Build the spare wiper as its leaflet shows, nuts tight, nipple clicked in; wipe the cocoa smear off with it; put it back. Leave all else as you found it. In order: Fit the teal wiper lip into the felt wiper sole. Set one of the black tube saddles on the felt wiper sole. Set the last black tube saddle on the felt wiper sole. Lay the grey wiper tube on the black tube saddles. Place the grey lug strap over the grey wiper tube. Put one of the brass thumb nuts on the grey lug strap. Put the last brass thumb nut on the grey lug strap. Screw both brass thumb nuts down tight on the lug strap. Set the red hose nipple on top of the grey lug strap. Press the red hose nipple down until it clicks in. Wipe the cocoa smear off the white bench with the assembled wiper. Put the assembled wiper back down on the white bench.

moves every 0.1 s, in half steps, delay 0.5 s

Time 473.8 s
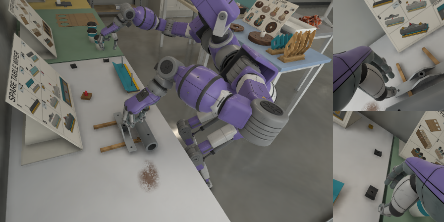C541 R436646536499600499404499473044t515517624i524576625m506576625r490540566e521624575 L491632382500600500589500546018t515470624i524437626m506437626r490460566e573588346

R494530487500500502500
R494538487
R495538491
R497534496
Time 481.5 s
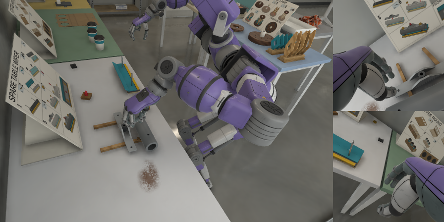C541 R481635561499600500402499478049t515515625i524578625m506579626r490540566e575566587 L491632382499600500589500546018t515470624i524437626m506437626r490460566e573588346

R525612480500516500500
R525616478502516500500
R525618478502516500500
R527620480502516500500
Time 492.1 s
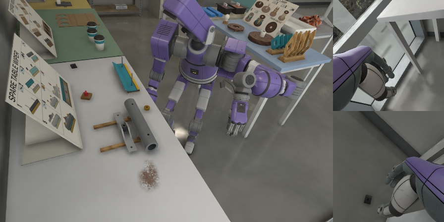C541 R472809513500600501420501440049t515515625i524578625m506579626r490540566e511703570 L590664410500600501509499600018t515470624i524437626m506437626r490460566e664632454

R502540498e511540494 L500538500e499548492
R500538498e510540497 L500538500e499548492
R500538498e513540494 L500538500e499548494
R500542498498500500500e515542490 L500542502e499550494
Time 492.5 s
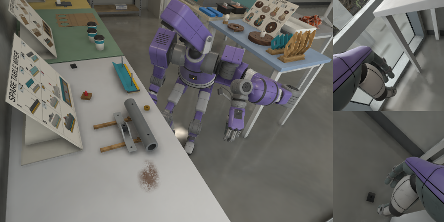C541 R472818513500600501420501440049t515515625i524578625m506579626r490540566e513713569 L590673410500600501509499600018t515470624i524437626m506437626r490460566e664644452

R498542498e516542486 L500542502498500500500e499550496
R500540500e516538486 L500538500e499546496
R500532498e513532490 L502530500e499542494
R500524500e509526495 L500524502e497536494
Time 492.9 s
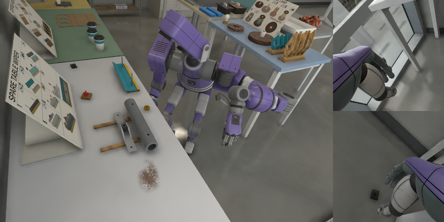C541 R472827513500600501420501440049t515515625i524578625m506579626r490540566e515721567 L590681410500600501509499600018t515470624i524437626m506437626r490460566e664654451

R500514500e511516494 L500516502e497526494
Le498512498
R500502500
hold
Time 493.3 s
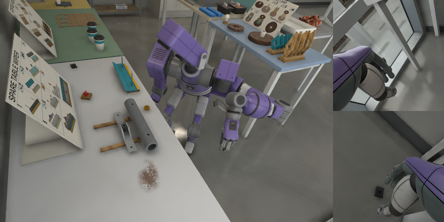C541 R472835513500600500420500440049t515515625i524578625m506579626r490540566e518730565 L590690410499600500509501600018t515470624i524437626m506437626r490460566e664664450

hold
hold
R487512492500498500500
R471522484500496500500
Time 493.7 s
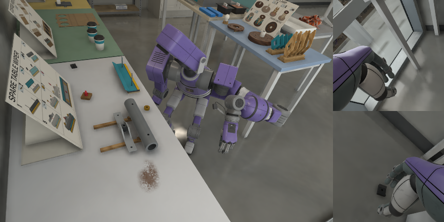C541 R472838513500600500420500440049t515515625i524578625m506579626r490540566e520732564 L590692411499600500509500600018t515470624i524437626m506437626r490460566e664668449

R463528481500494500500
R463532481500492500500
R467536482500494500500
R476538489500496500500
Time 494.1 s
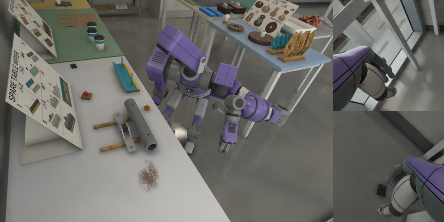C541 R471839512500600500420500439049t515515625i524578625m506579626r490540566e519733563 L590692411499600500509500600018t515470624i524437626m506437626r490460566e664668449

R489536495
R498530498
R504518497
hold
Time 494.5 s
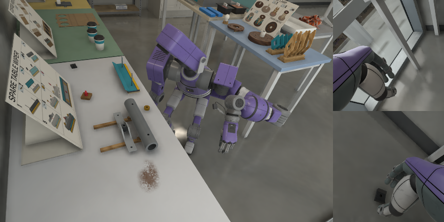C541 R463846508500600500423500436049t515515625i524578625m506579626r490540566e510736553 L590692411499600500509500600018t515470624i524437626m506437626r490460566e664668449

hold
hold
hold
R498504502
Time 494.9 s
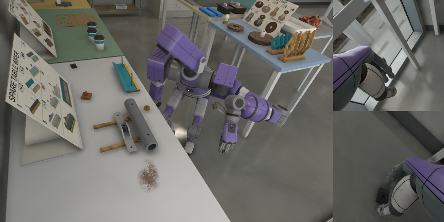C541 R462852507500600500424500435049t515515625i524578625m506579626r490540566e508739542 L590692411499600500509500600018t515470624i524437626m506437626r490460566e664668449

R498508502
R500508498
R500508498
R500508500
R500500500t500501500
Rt500503500
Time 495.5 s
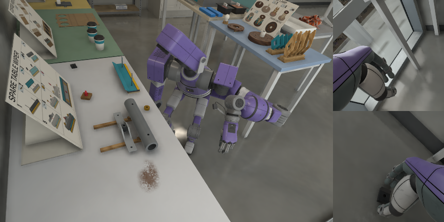C541 R462853508500600500424500435049t515515625i524578625m506579626r490540566e507739540 L590692411499600500509500600018t515470624i524437626m506437626r490460566e664668449

R502500502
hold
hold
hold
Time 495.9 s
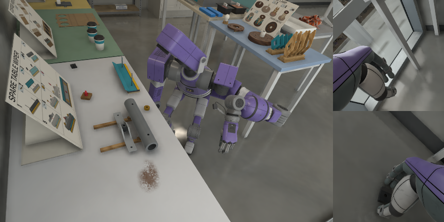C541 R461854507500600500424500435050t515513625i524578625m506578625r490540566e506739538 L590692411499600500509500600018t515470624i524437626m506437626r490460566e664668449

Rt500502500i500498500m500498500
Rt500505500i500495500m500495500
Rt500505500i500495500m500495500
Rt500505500i500495500m500495500
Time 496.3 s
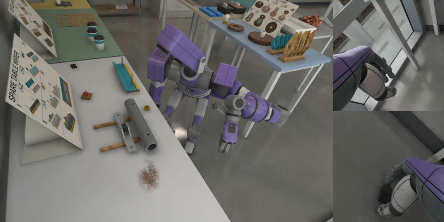C541 R462854507500600500424500435048t515515625i524578625m506579625r490540566e507739538 L590692411499600500509500600018t515470624i524437626m506437626r490460566e664668449

Rt500505500i500495500m500495500
Rt500505500i500495500m500495500
Rt500506500i500495500m500495500
Rt500507500i500495500m500495500
Rt500508499i500495500m500495500
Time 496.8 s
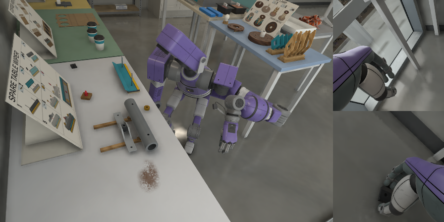C541 R462854507500600500424500435040t515518625i524572625m506574625r490540566e507739539 L590692411499600500509500600018t515470624i524437626m506437626r490460566e664668449

Rt500509499i500495500m500495500
Rt500506499i500494500m500494500
Rt501506499i499498499m500498499
Rt501513497i499496498m500496498r500500499
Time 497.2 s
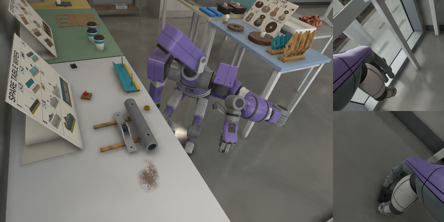C541 R462854507500600500424501435033t515519625i524566626m506568626r490540566e507739539 L590692411499600500509500600018t515470624i524437626m506437626r490460566e664668449

Rt502520496i499494498m500494497r500500497
Rt502522495i499491498m500492497
Rr500500497
Ri498491497r500500497
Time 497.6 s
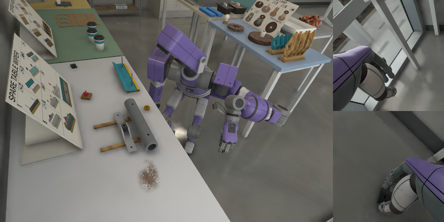C541 R462854507500600500424500435029t515520625i524562626m506564626r490540566e507739539 L590692411499600500509500600018t515470624i524437626m506437626r490460566e664668449

hold
Rr500501497
hold
R496484503r500501497
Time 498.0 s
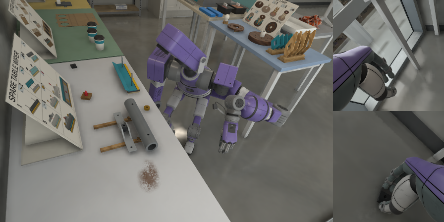C541 R462854508500600500424500435027t515521625i524563626m507564625r490540562e507739539 L590692411499600500509500600018t515470624i524437626m506437626r490460566e664668449

R499464506
R517452520
R538452537r500501499
R548454552
R548458556
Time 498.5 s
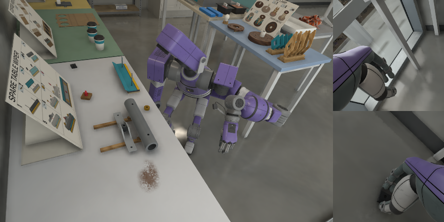C541 R462853507500600500424500435027t515522625i523563625m507564625r490541559e508739541 L590692411499600500509500600018t515470624i524437626m506437626r490460566e664668449

R544466552
R532474542
R518484524
hold
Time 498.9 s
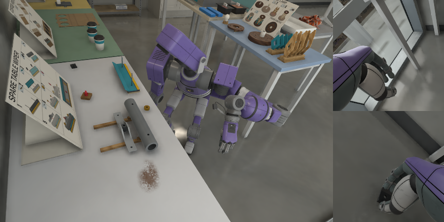C541 R467843513500600500424500435027t515522625i523563626m507564625r490542556e515733562 L590692411499600500509500600018t515470624i524437626m506437626r490460566e664668449

hold
hold
R500500500 L500498500
R500494500e500494502 L500494500e498500498
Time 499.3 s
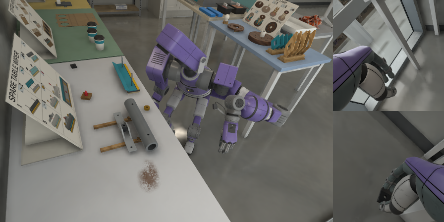C541 R475836523500600500424500435027t515522625i523563626m507564625r490542556e522728571 L590692411499600500509500600018t515470624i524437626m506437626r490460566e664668449

R500484502e501486504 L500484500e495500497
R500476502e501478506 L500476502e493494497
R500466500i499491497m499491496r500501499e501472508 L500466502e493484497
R500456498e502464512 L500456500e492478497
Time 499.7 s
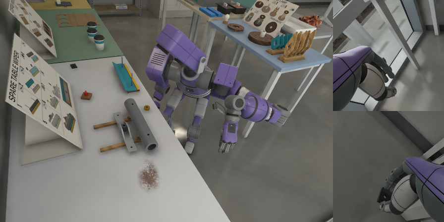C541 R475836524500600500424500435027t515522625i523563626m507564625r490542556e522727571 L590692411499600500509500600018t515470624i524437626m506437626r490460566e664668449

R500448498e500458516 L500446500e489474495
R500446498e500456516 L500444502e489472495
R498448498e502458512 L500448502498500500500e492470499
R498454498e501460508 L500454500e494468503
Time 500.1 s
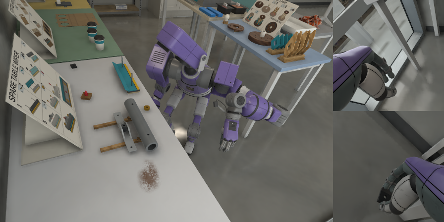C541 R475830524500600500424500435027t515522625i524563625m507564625r490543556e522723573 L590686411499600500509500600018t515470624i524437626m506437626r490460566e662666449

R500460500e502464502 L500460500e495466505
R500460500e502462502 L500458500e497464505
R500458498498500500500e503462504 L500456500e495464505
R500458498e500462502 L500458500e495464505
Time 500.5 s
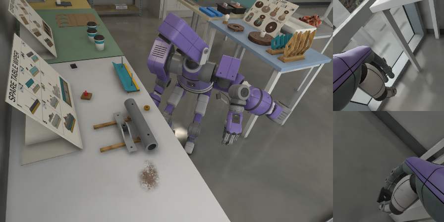C541 R475819523500600500424500435027t515522625i524563625m506564625r490543555e523714576 L590675411499600499509501600018t515470624i524437626m506437626r490460566e660660448

R500458500e500460502 L500458500e497464507
R500460500e502460500 L500460500e497462508
R500460500e502462500 L500460500e497462507
R500460500e502462500 L500462500e497464507
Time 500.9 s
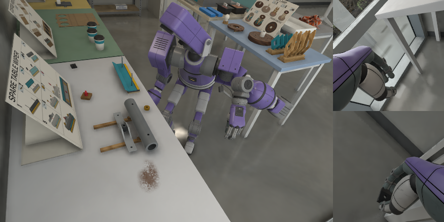C541 R475810523500600499424499435027t515522625i524563625m506564625r490543555e523705577 L590666411499600499509501600018t515470624i524437626m506437626r490460566e659652449

R500458500e502460502 L500458500e497462507
R500458500e502460502 L500458500e495462507
R500464500e502462498 L500464500e497466507
R500462500e502462500 L500460498e495464507
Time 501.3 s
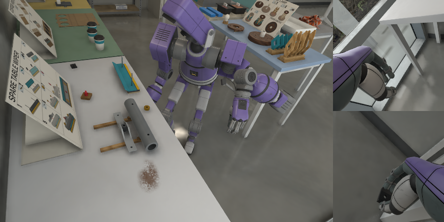C541 R475801523500600499424499435027t515522625i524563625m506564625r490543555e523697577 L590657411499600499509501600018t515470624i524437626m506437626r490460566e658644450

R500460500e502462500 L500460498e495464505
R500462502e502462502 L498462500e495466505
R502462502e502462500 L500464500e495468505
R502460502502500500500e502460502 L500462500e495466505
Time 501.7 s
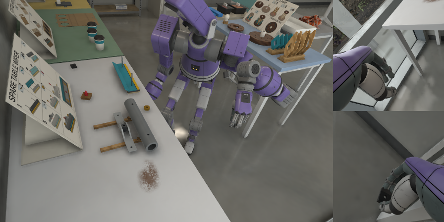C541 R475792523500600499424499435027t515522625i524563625m506564625r490543555e524688577 L590648411499600499509501600018t515470624i524437626m506437626r490460566e658636452

R500462502e502462500 L500462500e495468505
R500464502e501464496 L500466498e495470505
R500474502e503468492 L500474498502500500500e495474507
R500484502e501480494 L500486500e494486503
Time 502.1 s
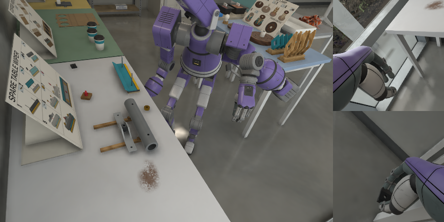C541 R475784523500600499424499435027t515522625i524563625m506564625r490543555e524680577 L590639411499600499509501600018t515470624i524437626m506437626r490460566e657629453

Re502490498 L500494500e494500501
hold
hold
R500498500
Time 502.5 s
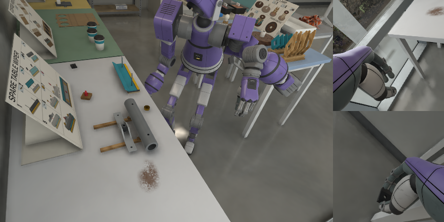C541 R475776523500600500424500435027t515522625i524563625m506564625r490543555e525672577 L590632411499600500509500600018t515470624i524437626m506437626r490460566e655622454

R500498500
hold
B500504493
B500512480
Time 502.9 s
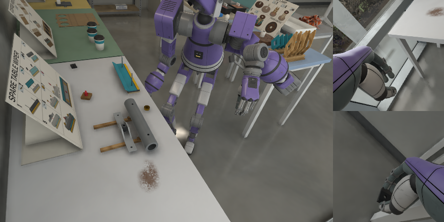C541 R476776524500600500424500435027t515522625i524563625m506564625r490543555e525671576 L590632411499600500509500600018t515470624i524437626m506437626r490460566e655622455

B500521467
B501526459
B501526457
B501523461
B500517473
B500508488
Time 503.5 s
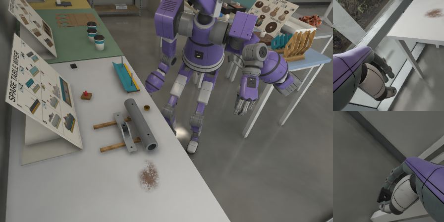C541 R477776526500600500421500438027t515522625i524563625m506564625r490543555e531671577 L587632409499600500513500599018t515470624i524437626m506437626r490460566e654622448

B501502489
B502502477
B503505459
B504508446
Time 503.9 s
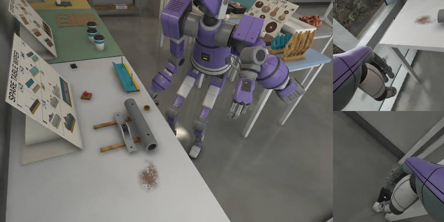C541 R485775533500600500415500448027t515522625i524563625m506564625r490543555e543671577 L580632403499600500525500597018t515470624i524437626m506437626r490460566e651622436

B506509438
B506509437
B505508439
B504507450
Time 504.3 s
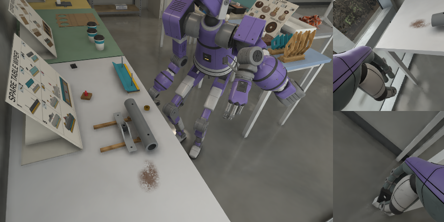C541 R486776538500600500412500453027t515522625i524563625m506564625r490543555e546671579 L573632403499600500530500595018t515470624i524437626m506437626r490460566e644622430

B503505464
Rt501520495m499492497 B501503483
hold
hold
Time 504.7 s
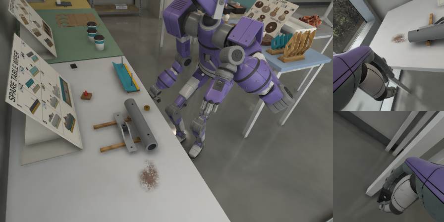C541 R488776552500600500405500470027t515522625i524563625m506564625r490543555e555671581 L549632403499600500547500588018t515470624i524437626m506437626r490460566e623622417

hold
hold
hold
R499498504
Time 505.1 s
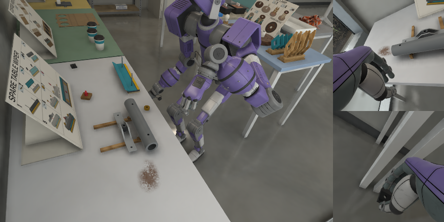C541 R490776559500600500402500479027t515522625i524563625m506564625r490543555e559671582 L538632405499600500555500584018t515470624i524437626m506437626r490460566e615622413

R492494515500504500500
R482484531500510500500
R471472551500516500500
R458458573500520500500e501486536
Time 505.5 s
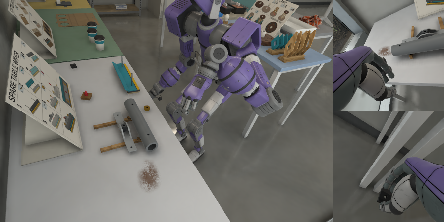C541 R490776559500600500402500479027t515522625i524563625m506564625r490543555e559671582 L538632405499600500555500584018t515470624i524437626m506437626r490460566e616622413

R447438592500526500500e502482544
R441418607500528500500e503474550
R434394617500528500500e504470554
R431370613500526500500e502468554
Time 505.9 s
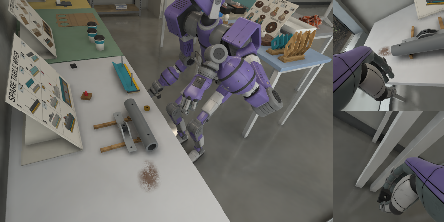C541 R487772565500600500401500485027t515522625i524563625m506564625r490543555e558670585 L538632405499600500555500584018t515470624i524437626m506437626r490460566e616622413

R434348600500520500500e499466553
R437324582e494462555
R447314552500498500500e488456560
R457296526502488500500e480442572
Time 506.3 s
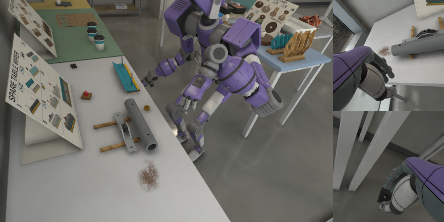C541 R474754588500600500400500506027t515522625i524563625m506564625r490543555e559664596 L538632405499600500555500584018t515470624i524437626m506437626r490460566e616622413

R476290499502476500500e475420582
R495308482500468500500e479410578
R510334474500464498500e485416563
R523360466500462498500e490426546
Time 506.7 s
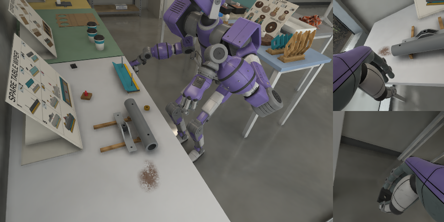C541 R461718605500600499401500514027t514522625i524563625m506564625r490543555e558656609 L538632405499600500555500584018t515470624i524437626m506437626r490460566e616622413

R533388459498460500500e502442530
R535406465498462500500e505458520
R529426490500472500500e503478510
R520446513500482498500e500496502
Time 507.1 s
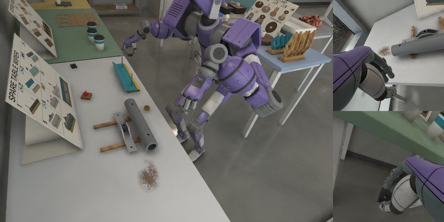C541 R459676603500600500400500492027t514522625i524563625m506564625r490543555e554638625 L538632405499600500555500584018t515470624i524437626m506437626r490460566e616622413

R515458520498488498500
R510468515498492500500e496500499
R507478509500494500500
hold
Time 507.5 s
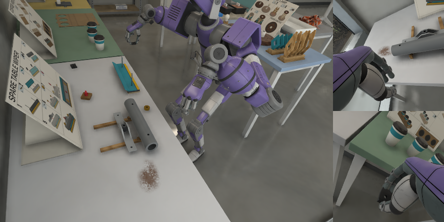C541 R466654597500600501406500465027t514522625i524563625m506564625r490543555e555629629 L538632405499600500555500584018t515470624i524437626m506437626r490460566e616622413

hold
hold
hold
hold
